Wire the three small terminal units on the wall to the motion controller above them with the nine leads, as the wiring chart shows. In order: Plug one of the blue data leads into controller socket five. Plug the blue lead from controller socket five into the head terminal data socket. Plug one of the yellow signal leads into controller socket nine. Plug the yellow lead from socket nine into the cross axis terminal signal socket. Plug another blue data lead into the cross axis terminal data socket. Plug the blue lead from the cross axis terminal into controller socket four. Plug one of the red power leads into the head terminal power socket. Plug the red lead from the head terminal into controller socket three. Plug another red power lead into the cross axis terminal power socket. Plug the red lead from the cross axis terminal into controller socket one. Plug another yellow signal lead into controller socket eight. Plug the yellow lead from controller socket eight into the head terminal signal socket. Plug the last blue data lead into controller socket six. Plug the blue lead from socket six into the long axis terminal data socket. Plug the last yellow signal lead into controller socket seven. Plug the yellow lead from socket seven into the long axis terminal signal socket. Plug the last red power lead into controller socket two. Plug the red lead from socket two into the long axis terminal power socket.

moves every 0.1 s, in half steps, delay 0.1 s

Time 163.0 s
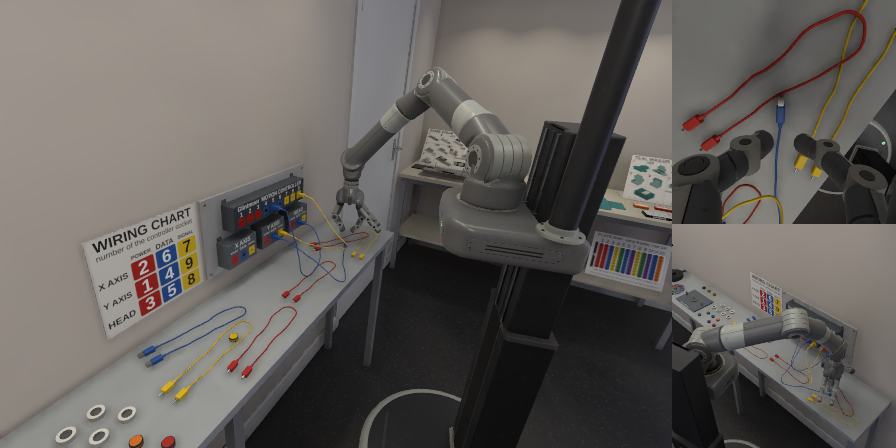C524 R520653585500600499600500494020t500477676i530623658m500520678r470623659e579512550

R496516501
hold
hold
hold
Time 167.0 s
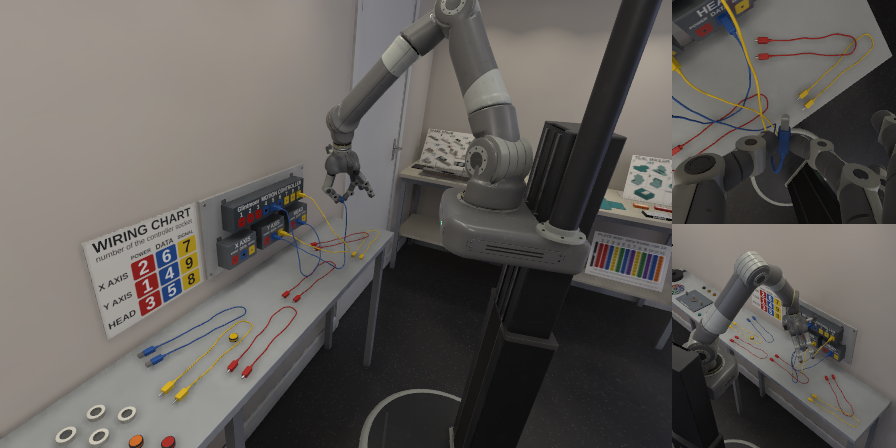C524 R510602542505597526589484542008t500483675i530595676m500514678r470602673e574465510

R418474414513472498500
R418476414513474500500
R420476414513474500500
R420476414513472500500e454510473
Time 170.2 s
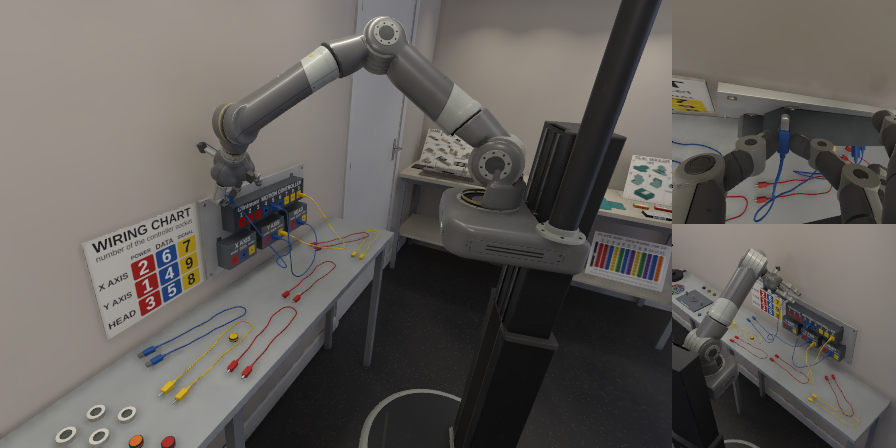C524 R428590492475583550543463582008t500483675i530595676m500514678r470602673e527487490

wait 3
R501510503501498498500
R501518504501496498500t500506498i500499500m500490496r500498501
R500516506m500491497
R501510504t500505498
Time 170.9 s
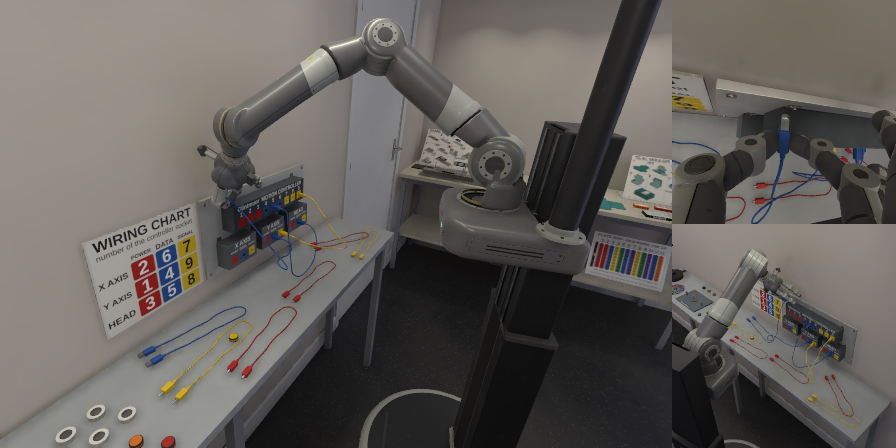C524 R428592493475583550541462583008t500483675i530595676m500514678r470602674e526488490

R499508504
R497506503r500499500
R494504505
R496506505r500498500
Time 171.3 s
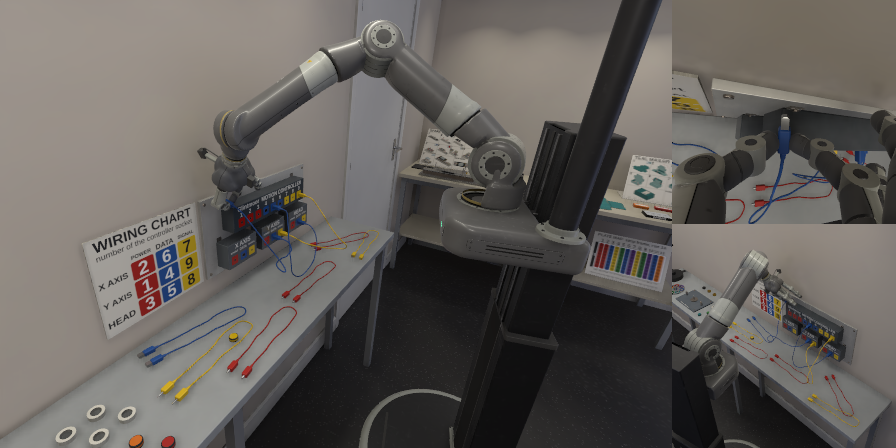C524 R427594494475583550542462583008t500483675i530594676m500515678r470600674e526489491

R496506505r500497501
R497506503501500503500r500496502
R501506503505496510500
R504506501509490518500
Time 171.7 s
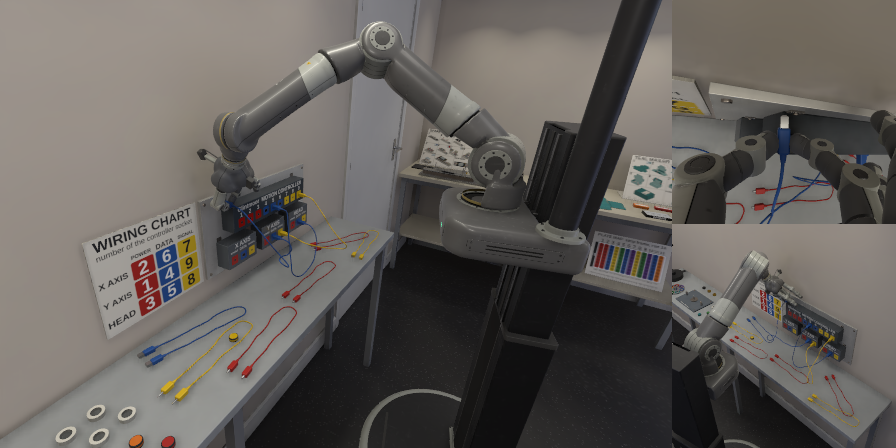C524 R426595495473582551542462583008t500483675i530594676m500515678r470597676e525490491

R506504502513488525500e516478497
R506506502514486529500
R503508503515486532500
R503510503516486534500
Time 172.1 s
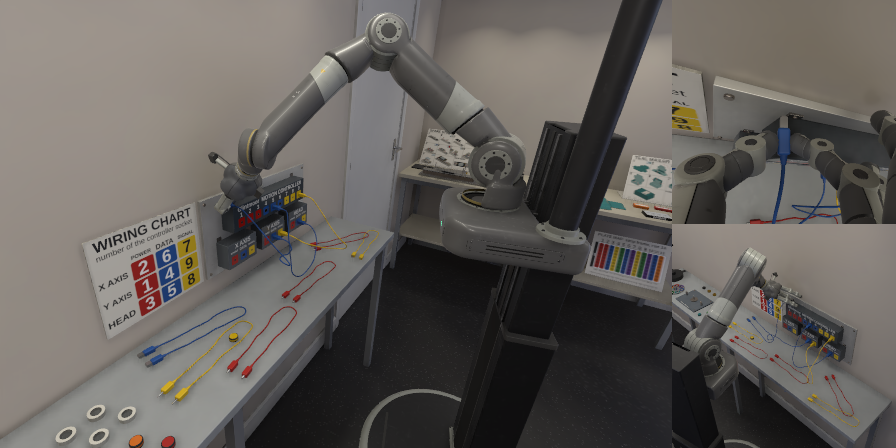C524 R427595495456571555541462583008t500483675i530594676m500514678r470595676e528485490

R506508502516484534500
R506508502516484534500e489516503
R503510503516486534500e481528509
R501510503513486531500e478532510
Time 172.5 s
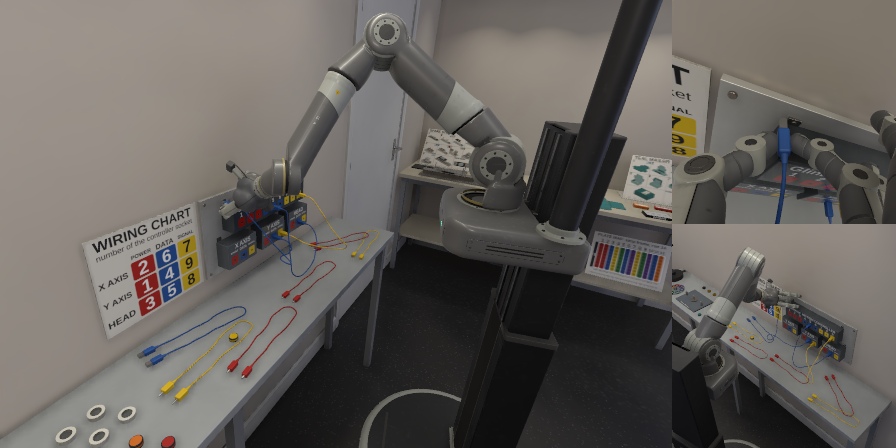C524 R428596495432547556542462583008t500483675i530594676m500514678r470595676e527486488

R500506500509490519500
R500504500
hold
hold
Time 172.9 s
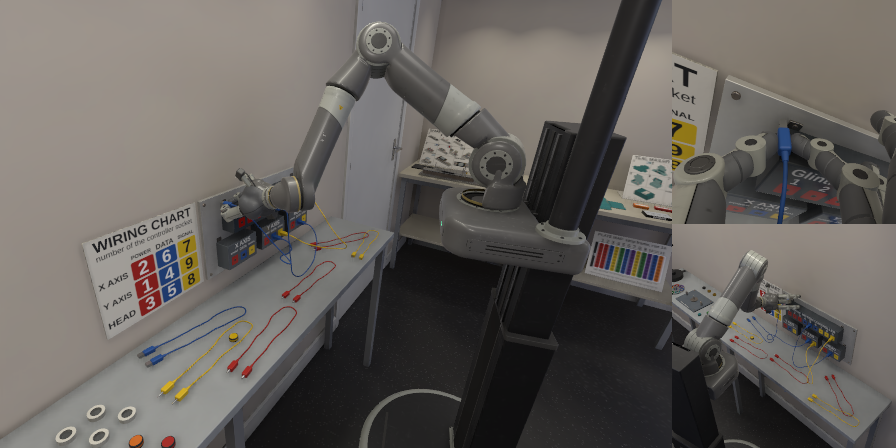C524 R427597495424536554541462583008t500483675i530594676m500514678r470595676e524490489

hold
hold
hold
hold
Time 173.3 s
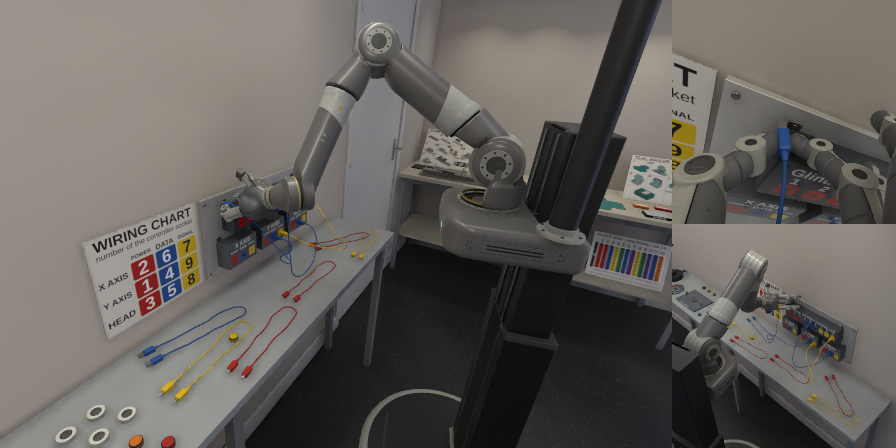C524 R427597495424535554541462583007t500483675i530594676m500513678r470595676e524490489

hold
R512494495
R524486489t500511496i500506498m500481491r500505497
R542482488509500497500t500522490i500507497m500466481r500506497
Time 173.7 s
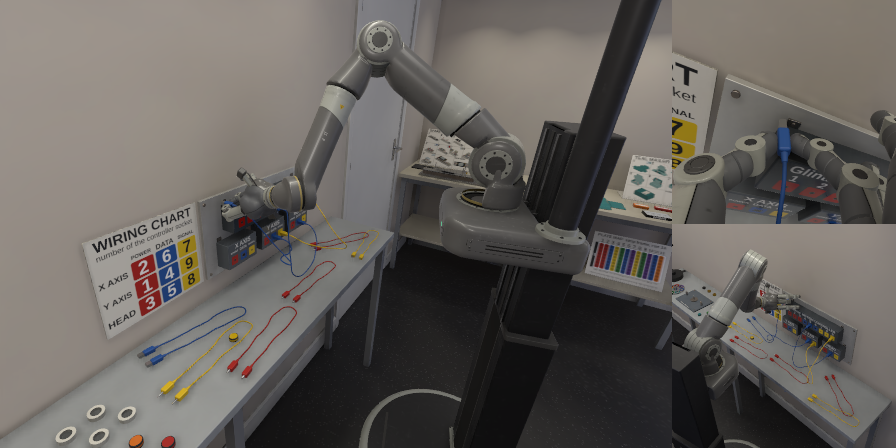C524 R429596495424535554541462583008t500483675i530594676m500514678r470595676e525489489

R557484491519500491500t500529485i500504498m500456471r500504498
R567494500532502485500i500499501r500499500
R571508514543504478500t500529485i500496502r500496502e489502469
R571516520549504476500r500496502e476518469
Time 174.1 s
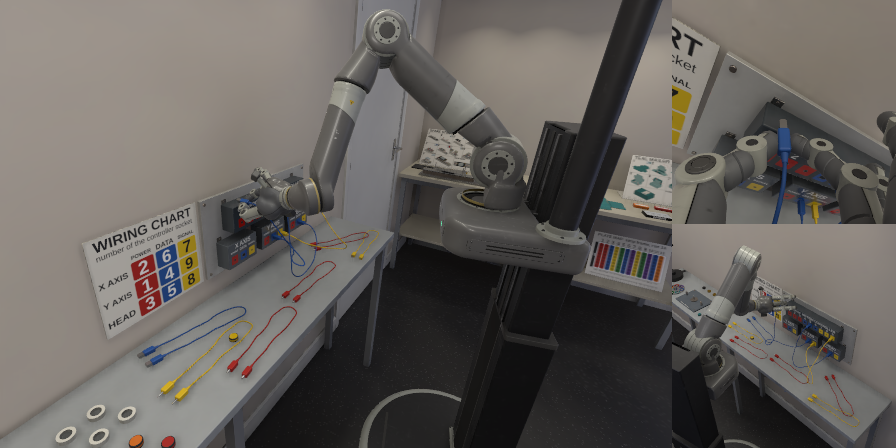C524 R442594494427532560537444574006t500484675i530599674m500513677r470599674e527484484

R566520525551504478500t500528485i500497501
R557524532551504478500
R549528538551506478500
R538532547553506479500e454566473
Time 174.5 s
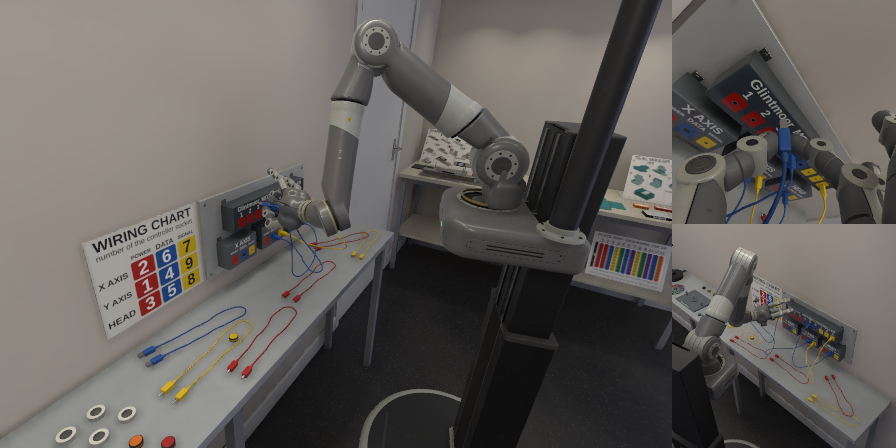C524 R455598499432521570527418551006t500484675i530596676m500513677r470596676e521490477

R527536554553506479500e452578479
R519540560550508480500e454584479
R511542560548508481500e459590483
R495544555538506485500e468586496
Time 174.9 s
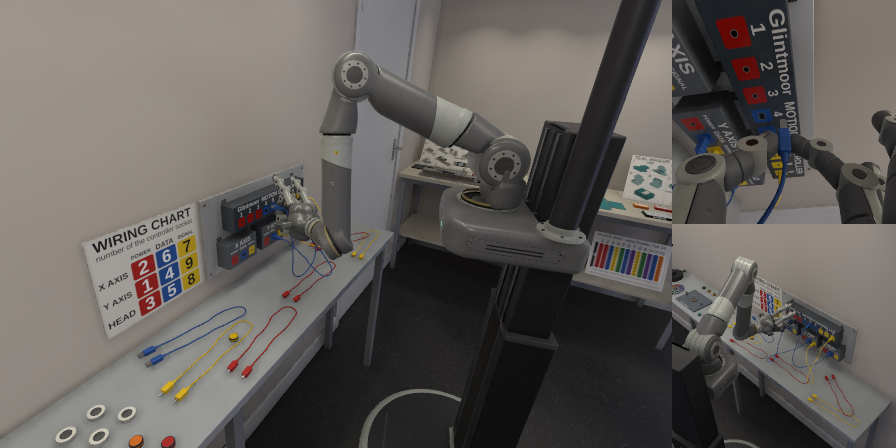C524 R463606513438501579511401509006t500484675i530595676m500513677r470596676e511505472

R481540548528504490500e477574507
R477530535514502496500
R480520517
R488508505500500500500
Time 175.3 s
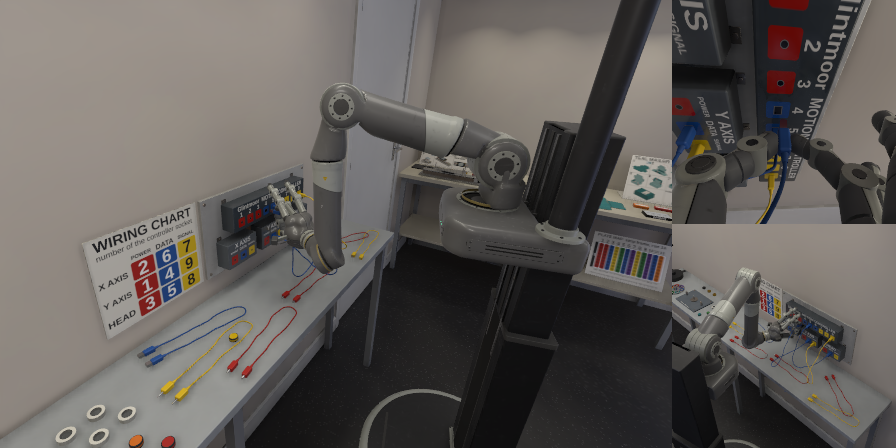C524 R459614522440490579505400491006t500484675i530595676m500513677r470596676e506521473

hold
R500500500
hold
hold
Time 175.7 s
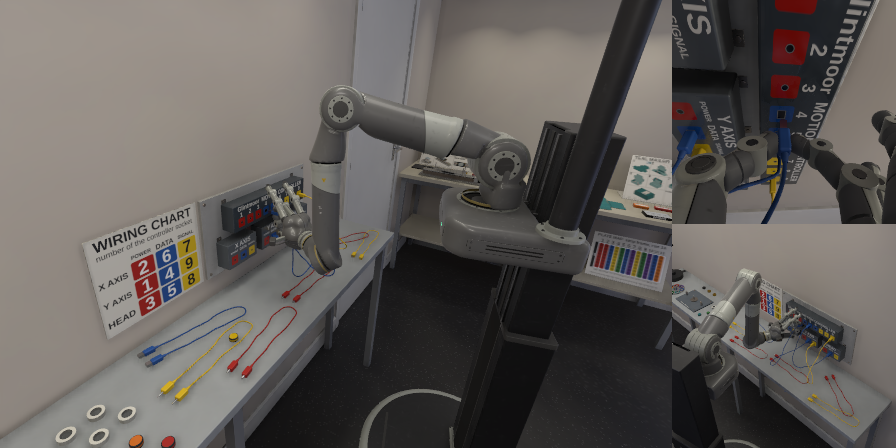C524 R458614522440490579505400491006t500484675i530595676m500513677r470596676e505523474

hold
hold
hold
hold
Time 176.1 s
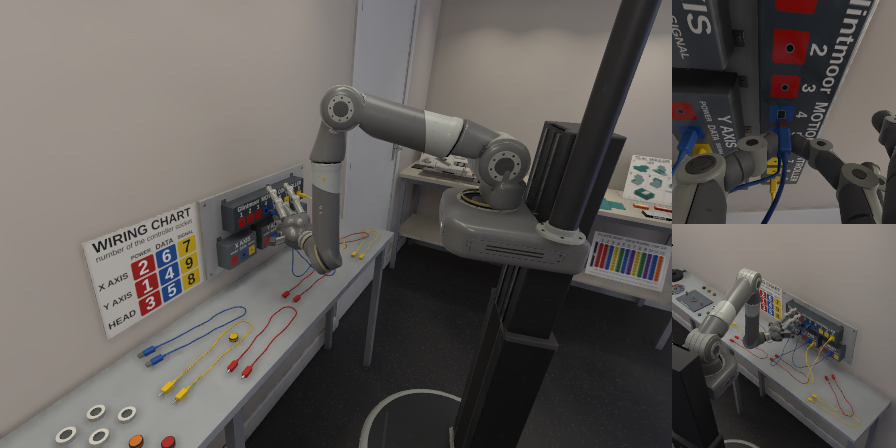C524 R458614522440490579505400491006t500484675i530595676m500513677r470596676e505522474

hold
hold
hold
hold
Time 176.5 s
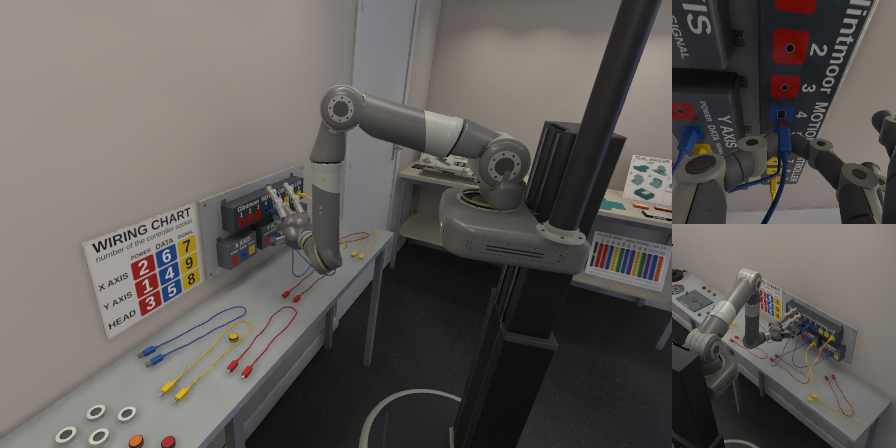C524 R458614522440490579505400491006t500484675i530595676m500513677r470596676e505522474

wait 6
R495500503
R492502504501500498500
R490502505503500499500
R490500505
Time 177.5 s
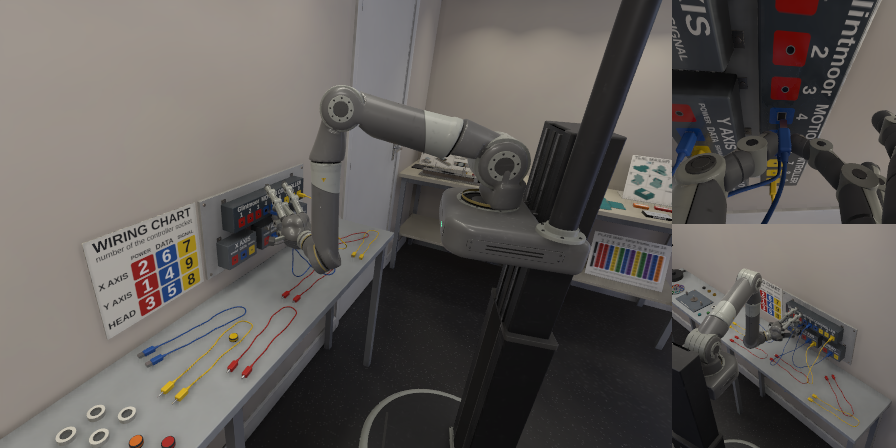C524 R457614523440491579504400491006t500484675i530595676m500513677r470596676e505523474

R490500505
R492500506
R492500506
R491500503
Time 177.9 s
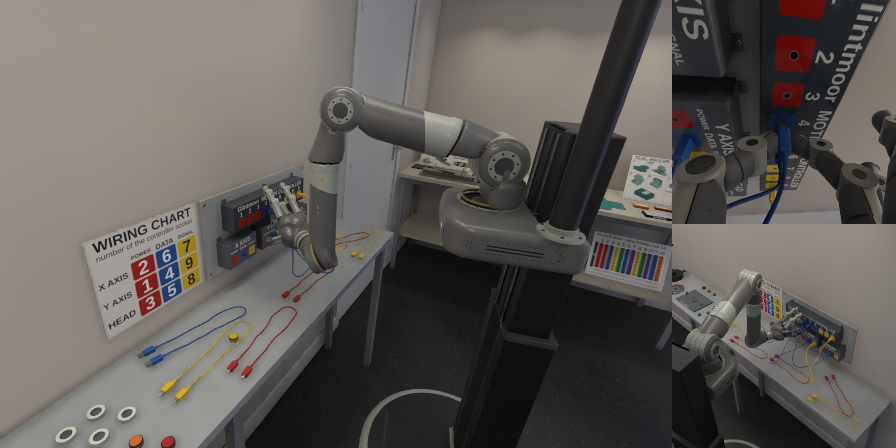C524 R455614524440490579504401490006t500484675i530595676m500513677r470596676e505523475

R490500505
R487500507
R485500508
R486500506
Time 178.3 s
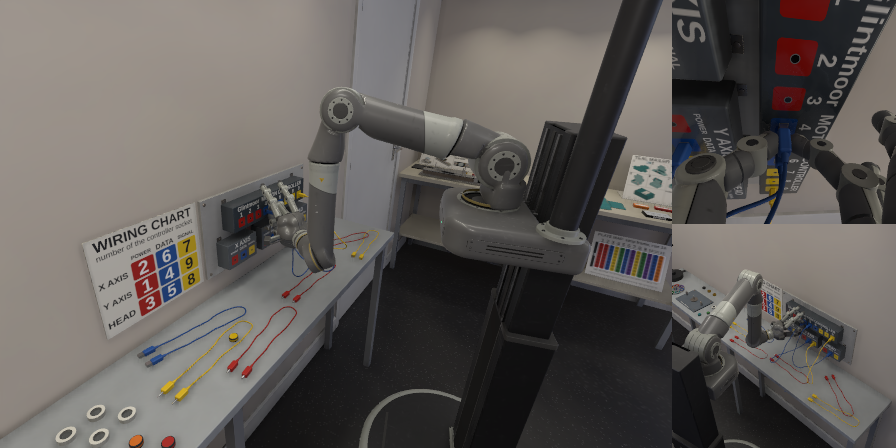C524 R453615525440490579504401490006t500485674i530595676m500513677r470596676e505524475

R483500507
R480500511
R480500511
R480498511
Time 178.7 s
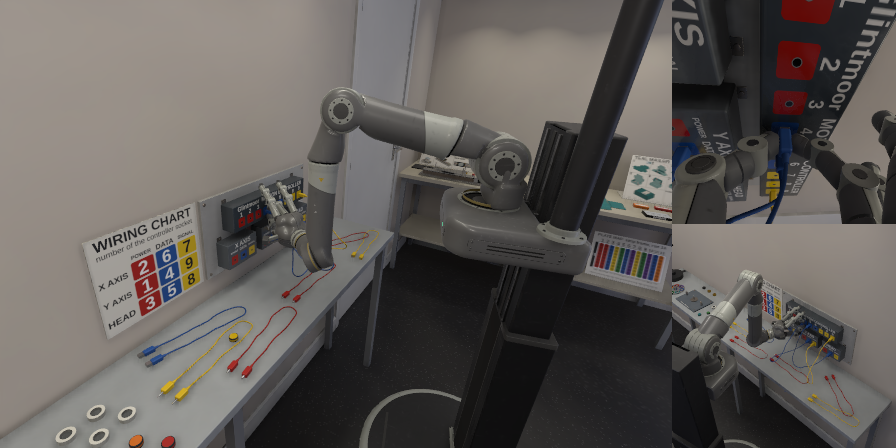C524 R452615525440490579504401490006t500485674i530595676m500514677r470596676e505524476

R480498511500498500500
R495502503500500500500
hold
R495502503
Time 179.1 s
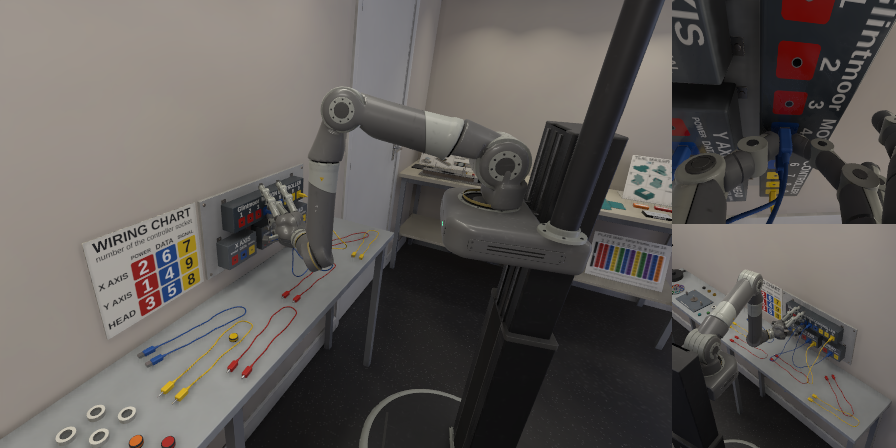C524 R452615525440490579503401490006t500485674i530595676m500514677r470596676e506524476

hold
hold
hold
R495498503500498500500
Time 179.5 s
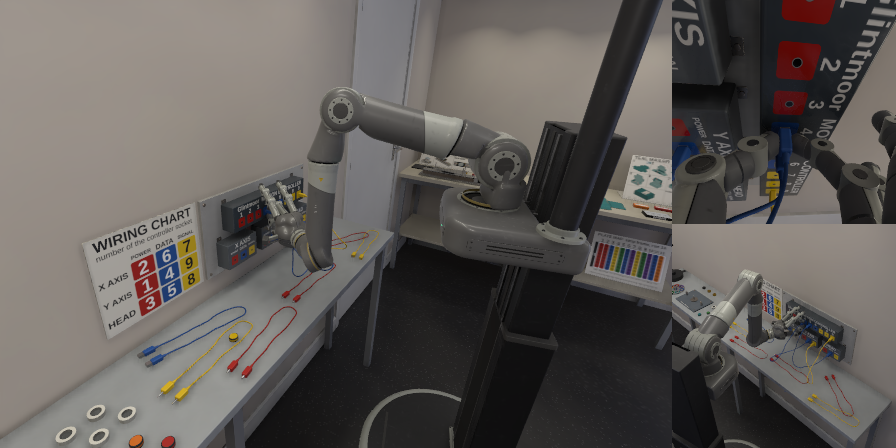C524 R452615525440490580503401490006t500485674i530595676m500514677r470596676e505524475

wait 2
R497500501t500521490i500499500m500465481r500499500
Rt500507497m500487495
R495500503t500499500i500501500m500501500r500501500
Rt500498500i500501500m500502500r500501500
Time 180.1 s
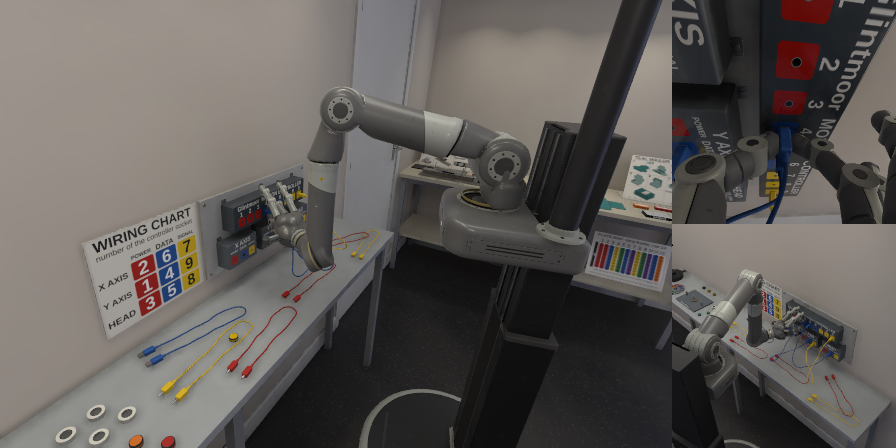C524 R452615525440490579503401490006t500485674i530594676m500514678r470595676e505523475

Rt500498500
hold
R498500499
R502500486t500497501
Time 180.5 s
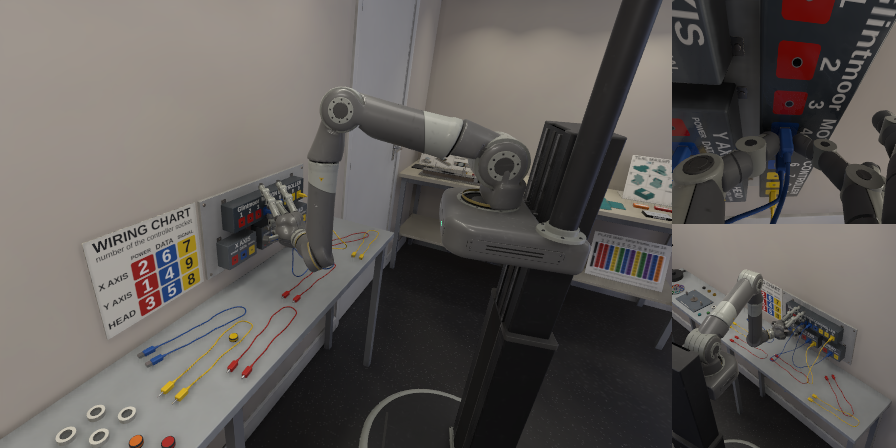C524 R452615525440490579503401490010t500484674i530596676m500517678r470596676e505523476

R508502469t500497501
R524502449497502503500t500498500
R539502435492506504500t500499500m500500499
R552500426488510505500t500499500i500508496m500502500r500508496e500486446
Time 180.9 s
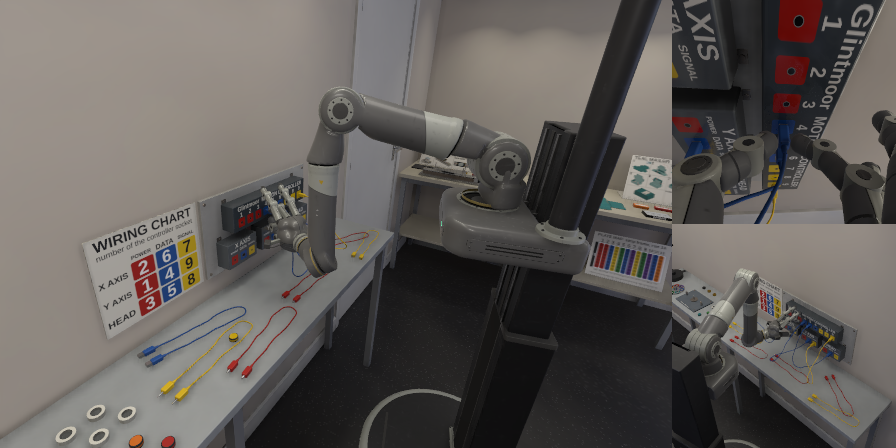C524 R456615517440491580505400493013t500481674i530596676m500517678r470596676e505523471

R562502423483510507500t500497501i500517491m500504500r500517490e503480449
R557508430472508508500i500517490r500521487e507472464
R545514443462504507500t500497501i500516489r500519487e512458495
R526520464455500505500i500514490r500513490e516452534
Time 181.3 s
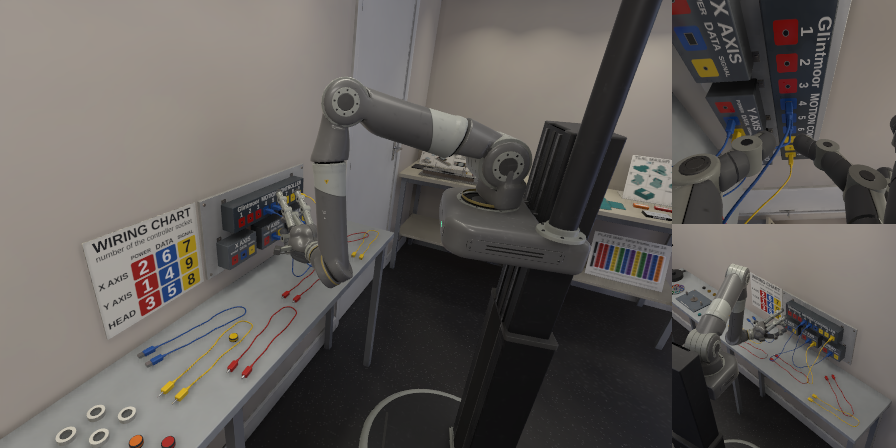C524 R468617501445503583509401510018t500479675i530611667m500520678r470613666e506518460

R510524480452496500500t500498501i500511491r500508493e520452569
R500526487456490495500e523456582
R492528485459488491500i500503497r500503498e526462584
R488530479462486488500
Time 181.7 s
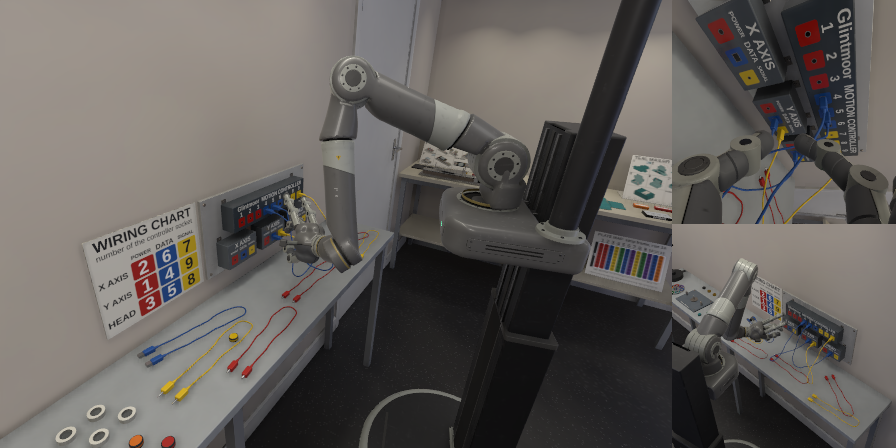C524 R470623496441531575507410543020t500477676i530623658m500521678r470623658e510509472

R488532479464482487500i500501499
R488530479466480483500
R490530478467476477500
R493530475468474475500
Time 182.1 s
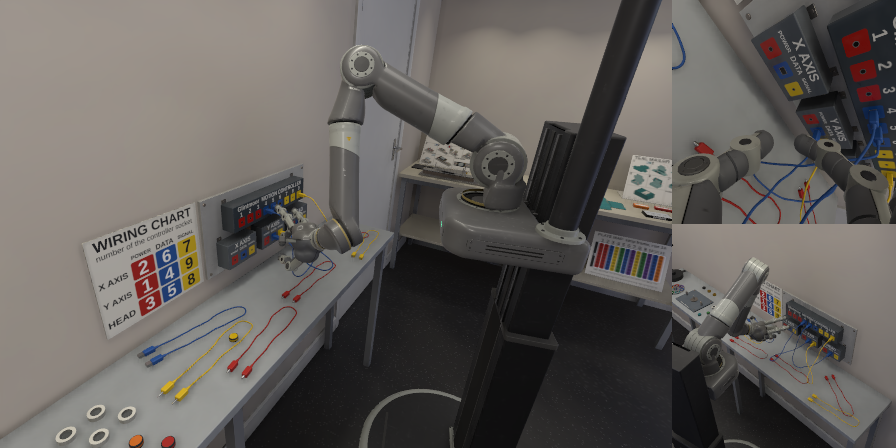C524 R467631490438555556491424565021t500477676i530624657m500521678r470625657e516503487

R498532474469472472500
R501530477472470468500
R506528481475470467500e541474549
R512528487478470464500
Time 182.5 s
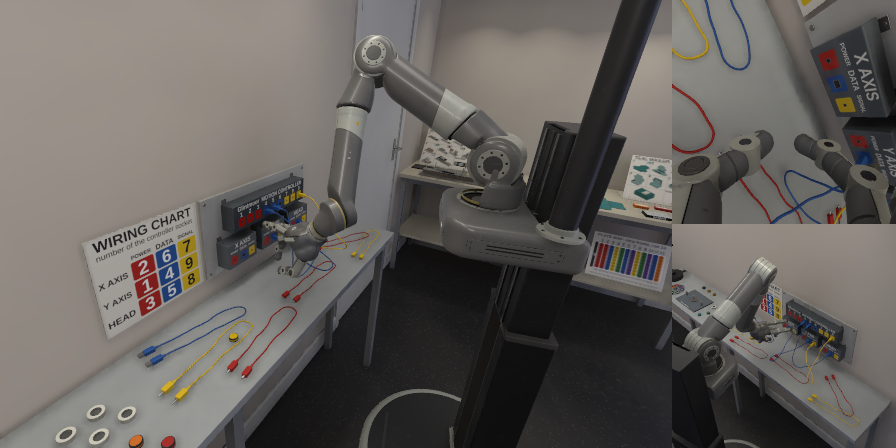C524 R466638484444577530462444574021t500477676i530624657m500521678r470625657e524496499

R517526493480470462500
R518520497485474466500
R514514502490480472500
R513514506491482474500
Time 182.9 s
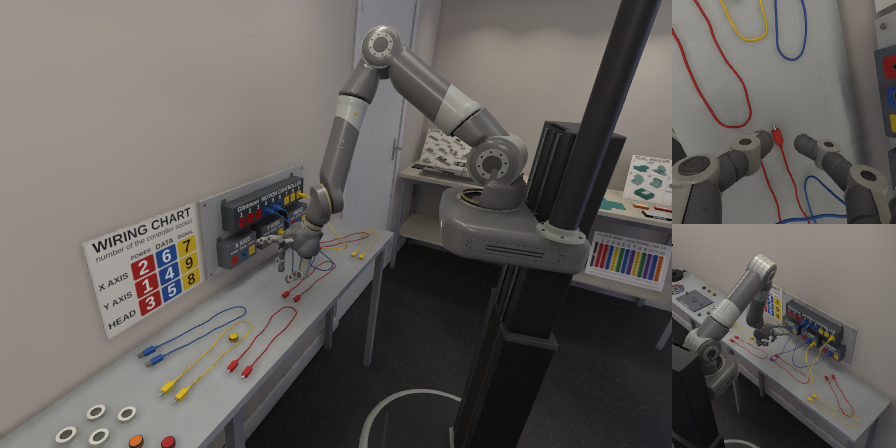C524 R471644482462592510436466569021t500477676i530624657m500521678r470625657e529491500

R512516508494486477500
R513516506497490482500
R509508505498494487500
R500498508500494492500e479500387
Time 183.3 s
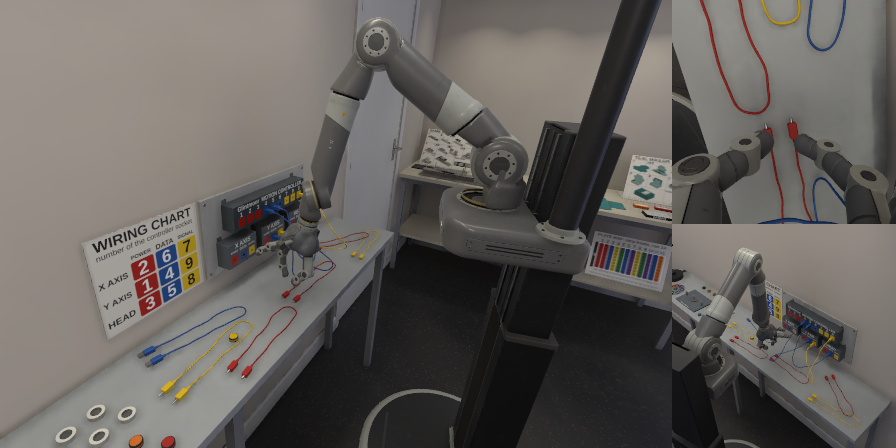C524 R474648483476597503425479563021t500477676i530624657m500521678r470625657e524487483

R498498506500494494500e483508407
R504506508500496492500
R506506508501494490500e486518431
R506504508501494490500e489518446
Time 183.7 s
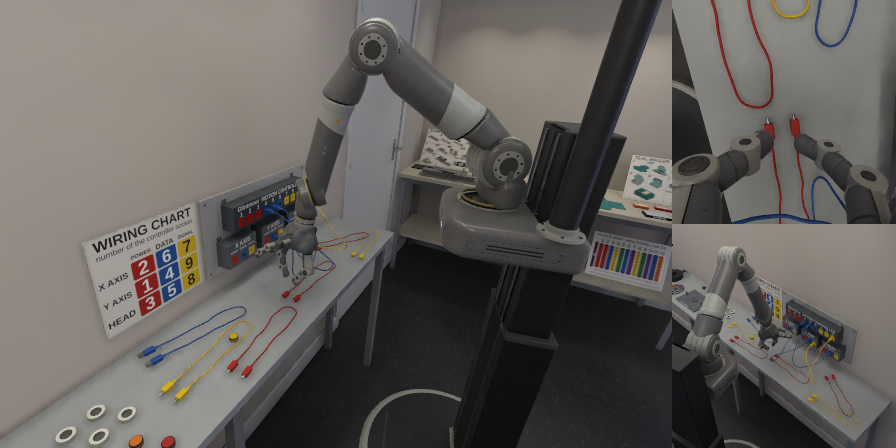C524 R474648485481598501422484560021t500477676i530624657m500521678r470625657e520489463

R506504506500494492500e490518464
R508508509499494489500e490520472
R510518514500490481500e481534475
R511528518501486477500
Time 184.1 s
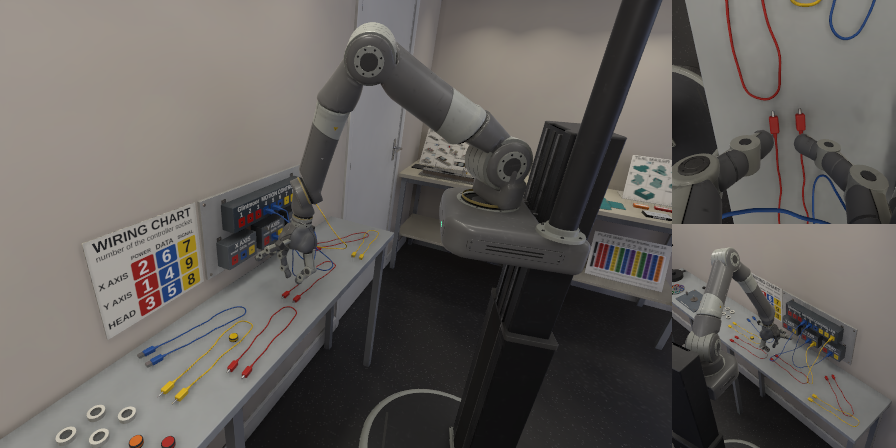C524 R476649486490599500417492556021t500477676i530624657m500521678r470625657e517493454

R508530513501490484500
R506526506502496492500
R504514501501498498500
hold
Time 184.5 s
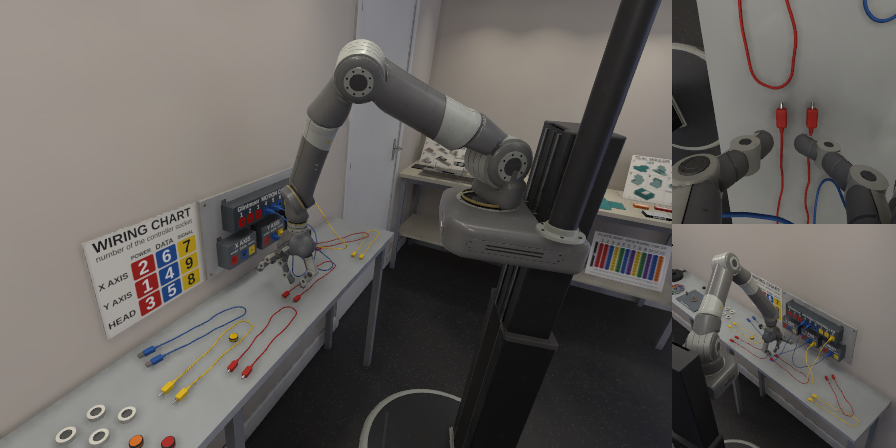C524 R478655489500600500414500551021t500477676i530624657m500521678r470625657e513501451

hold
hold
R500516500500498500500
R501532498500496500500
R503542499502494501500
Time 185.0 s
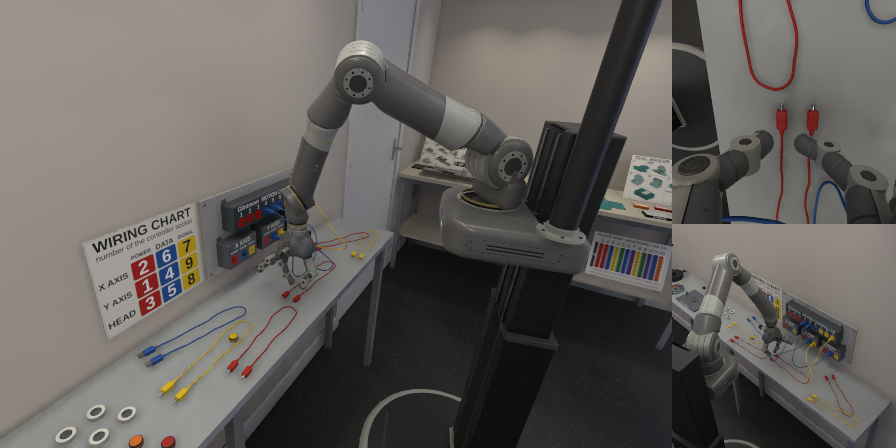C524 R478657488500600500413500550021t500477676i530624657m500521678r470625657e512503452

R503542497502494501500
R503536497
R500526500
R499518502
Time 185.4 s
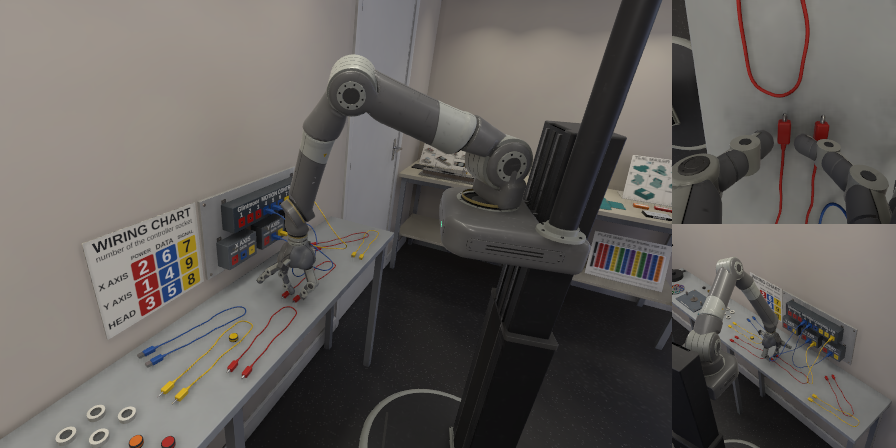C524 R478666488501600501411500546021t500477676i530624657m500521678r470625657e509509454

R500514500499500502500t500505500m500497501
Rm500496501
Rt500505500
Rt500505500m500494500
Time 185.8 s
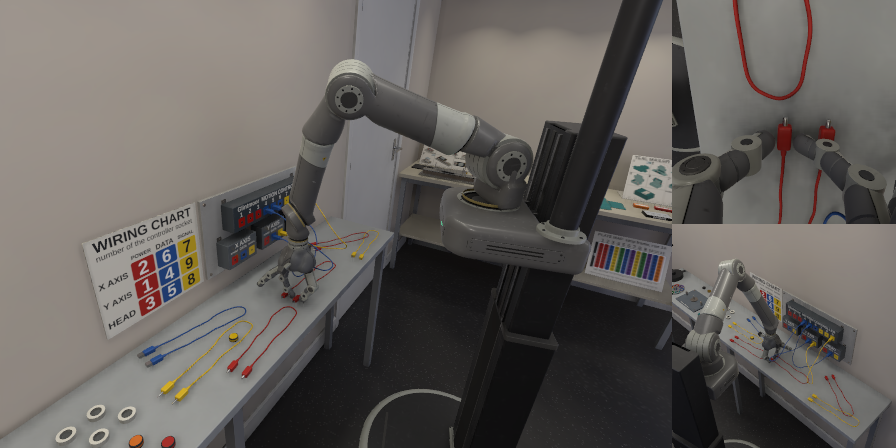C524 R478668488500600500411500546018t500478676i530624657m500520678r470625657e508511455

Rt500505500m500494500
Rt500501500m500498499
R500508500500500500500t500503498i500499502m500494497r500498501
R500508500t500506497i500496504m500490495r500494505
